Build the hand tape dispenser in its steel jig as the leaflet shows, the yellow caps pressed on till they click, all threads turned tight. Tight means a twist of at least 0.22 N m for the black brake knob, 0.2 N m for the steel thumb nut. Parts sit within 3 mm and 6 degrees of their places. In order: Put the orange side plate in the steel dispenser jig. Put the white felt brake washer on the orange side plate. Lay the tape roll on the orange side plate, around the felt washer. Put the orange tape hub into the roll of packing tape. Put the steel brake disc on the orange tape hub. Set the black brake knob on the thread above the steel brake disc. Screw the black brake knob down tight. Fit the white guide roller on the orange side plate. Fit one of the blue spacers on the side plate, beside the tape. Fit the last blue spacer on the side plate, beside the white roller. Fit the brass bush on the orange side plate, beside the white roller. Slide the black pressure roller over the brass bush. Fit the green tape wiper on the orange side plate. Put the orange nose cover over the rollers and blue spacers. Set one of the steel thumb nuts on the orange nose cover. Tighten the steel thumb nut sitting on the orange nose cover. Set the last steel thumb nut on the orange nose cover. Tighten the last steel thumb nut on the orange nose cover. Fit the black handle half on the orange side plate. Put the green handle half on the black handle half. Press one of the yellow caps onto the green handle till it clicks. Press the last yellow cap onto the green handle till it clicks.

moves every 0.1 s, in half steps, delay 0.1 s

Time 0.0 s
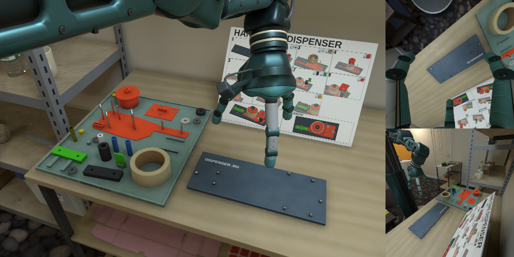C539 R530593364500600500492500600148t500416653i573542653m427542653e491515331

hold
Rt500506500i495497500m505497500
Rt500512500i490494500m510494500
Rt500511500i490494500m510494500
Rt500509500i491495500m509495500
Rt500506500i491495500m509495500
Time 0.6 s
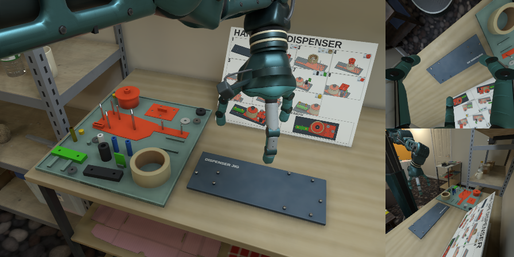C539 R530593364500600500492500600128t500427653i563536653m437536653e491515331

Rt500505500i491495500m509495500
Rt500505500i491495500m509495500
Rt500507500i491495500m509495500
Rt500508500i490495500m510495500
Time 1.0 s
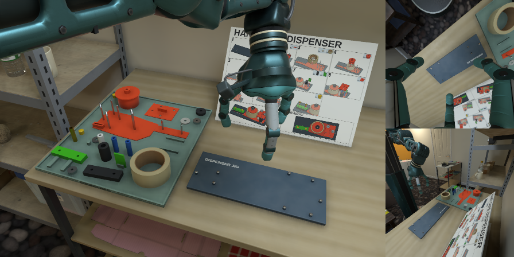C539 R530593364500600500492500600108t500434653i552530653m448530653e491515331

Rt500508500i490494500m510494500
Rt500508500i490494500m510494500
Rt500508500i490494500m510494500
Rt500508500i490494500m510494500
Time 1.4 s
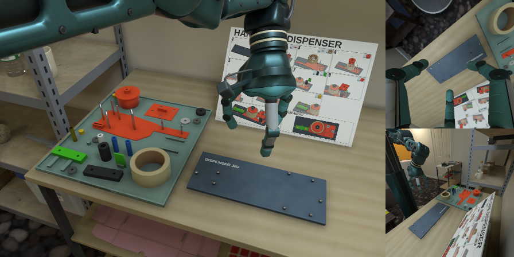C539 R530593364500600500492500600083t500444653i541524653m459524653e491515331

Rt500508500i489494500m511494500
Rt500511500i489494500m511494500
Rt500512500i489493500m511493500
Rt500513500i489493500m511493500
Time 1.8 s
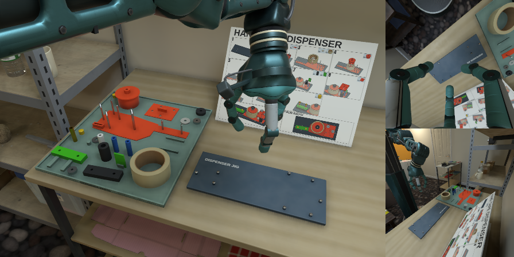C539 R530593364500600500492500600057t500456653i529517653m471517653e491515331

Rt500513499i493496499m507496499
Rt500513499i494497499m506497499
Rt500513500
Rt500503499i495497498m505497498
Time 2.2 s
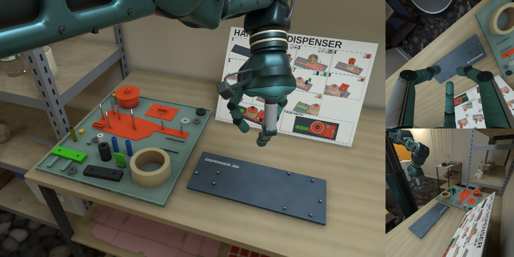C539 R530593364500600500492500600032t500472652i520511652m480511652e491515331

Rt500511495i482489491m518489491
Rt500503500i499500501m501500501
Rt500509497i493496496m507496496
Rt500516493i485492490m515492490
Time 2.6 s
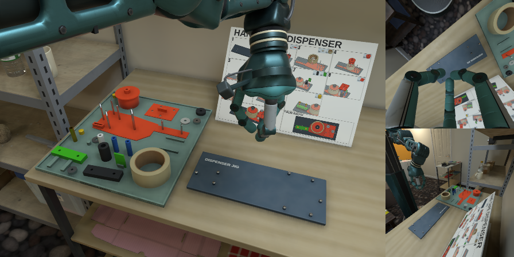C539 R530593364500600500492500600012t500481650i511506649m489506649e491515331

Rt500497501i505503502m495503502
Rt500493505i510506506m490506506
Rt500490506
Rt500497502
